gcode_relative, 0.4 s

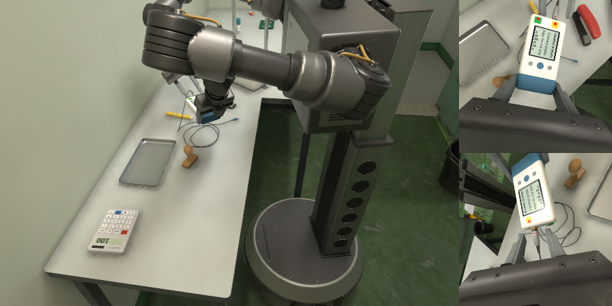R 437 -180 157, -48 35 -81, 86 39 -34, 40. L 384 -41 152, 19 -43 -88, -91 -41 0, 70. Base. Camera 364 815 750, -3 -74 -67, -100 8 -4

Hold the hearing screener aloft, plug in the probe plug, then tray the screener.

T1 G91 G1 X20.2 Y-25.2 Z29.1 A-0.8 B-1.3 C-0.5 S40.3
T2 G91 G1 X0.4 Y0.1 Z-0.1 A0.0 B0.0 C0.0 S59.6
